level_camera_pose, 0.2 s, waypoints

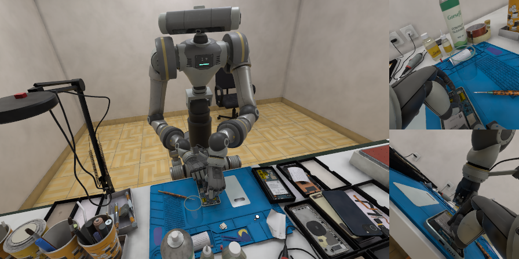R 15 539 505, 29 78 -56, 34 -63 -70, 0, tips 17 37 68, 16 39 104, 5 36 63, -8 34 56, -19 33 50. L 12 524 434, -35 94 -3, -17 -3 99, 4, tips 15 -27 90, 15 -50 91, 5 -36 58, -8 -35 51, -18 -34 46. Camera 555, -3 49 87, 100 6 0
R504635376529578444534437430000t500500500i500500500m500500500r500500500l500500500 L503631358465594497483497599004t500500500i500500500m500500500r500500500l500500500

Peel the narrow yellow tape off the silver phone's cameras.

R504638377528579445535439429000t500501500i502489495m500500501l500499501 L503630358466594497484498599005i500498501m500500502r500500504l500500504
